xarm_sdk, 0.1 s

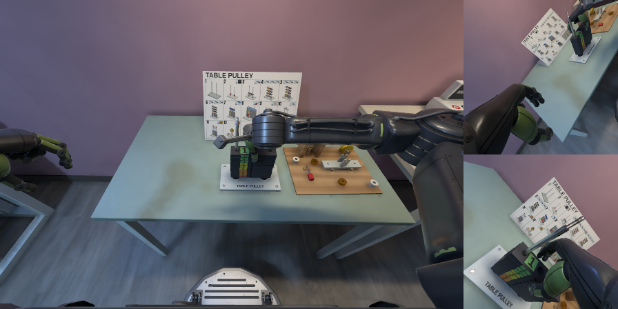R 488 -65 163, 10 -12 -99, 99 15 8, 53, tips 15 12 124, 23 80 125, 6 81 126, -10 40 62, -21 39 56. L 312 395 277, 0 0 -100, -90 43 0, 53, tips 15 -13 125, 24 -80 125, 6 -81 125, -10 -40 66, -21 -40 59. Base. Head 0 49. Camera 99 2 583, 66 0 -75, 0 -100 0
right.set_servo_cartesian([488.2, -64.8, 162.7, 175.3, 7.6, 98.0])
right.set_gripper_position(472)
right.move_thumb(15.0, 12.4, 124.3)
right.move_index(23.2, 80.3, 125.3)
right.move_middle(6.4, 81.1, 125.6)
right.move_ring(-9.8, 40.2, 61.5)
right.move_little(-21.4, 38.8, 56.1)
left.set_servo_cartesian([311.7, 394.7, 277.4, -179.9, 0.0, -115.6])
left.set_gripper_position(465)
left.move_thumb(14.7, -12.9, 124.5)
left.move_index(23.7, -80.0, 125.3)
left.move_middle(6.3, -80.8, 125.0)
left.move_ring(-9.7, -40.0, 66.2)
left.move_little(-21.1, -39.5, 59.5)
base.move(0.0, 0.0, 0.0)
head.move(0.1, 48.6)

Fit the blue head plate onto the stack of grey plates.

right.set_servo_cartesian([488.4, -64.8, 162.6, 175.3, 7.6, 98.0])
right.set_gripper_position(458)
right.move_thumb(15.0, 13.4, 124.3)
right.move_index(22.9, 80.0, 125.2)
right.move_middle(6.5, 81.0, 125.6)
right.move_ring(-9.8, 40.2, 63.9)
right.move_little(-21.5, 39.5, 59.3)
left.set_gripper_position(467)
left.move_thumb(14.7, -13.0, 124.5)
left.move_middle(6.3, -81.3, 125.0)
left.move_ring(-9.8, -39.9, 65.7)
left.move_little(-20.8, -39.5, 59.5)
base.move(0.1, 0.0, 0.0)
